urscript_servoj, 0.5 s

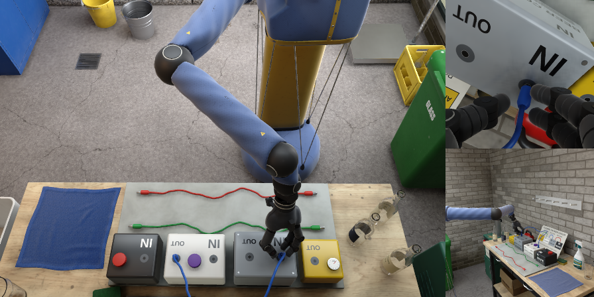R joints 87 35 -92 82 -67 -22 19, 1012 -223 193, 46 -1 -89, -35 92 -19, 22, tips 0 -23 177, 15 22 178, -15 22 178. Torso joints 874. Base. Camera 1317 -384 1283, -53 -1 -85, 2 100 -2
servoj([1.5164, 0.6144, -1.6008, 1.4372, -1.1648, -0.3902, 0.3383])
rq_move(218)
set_thumb([0.000, -0.023, 0.177])
set_index([0.015, 0.022, 0.178])
set_middle([-0.015, 0.022, 0.178])
set_torso([0.874])
set_base([0.000, 0.000, 0.0000])

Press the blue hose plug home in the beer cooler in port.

servoj([1.5164, 0.6142, -1.6006, 1.4344, -1.1636, -0.3874, 0.3352])
rq_move(233)
set_thumb([0.000, -0.018, 0.177])
set_index([0.015, 0.017, 0.178])
set_middle([-0.015, 0.018, 0.178])
set_base([0.000, 0.000, 0.0004])
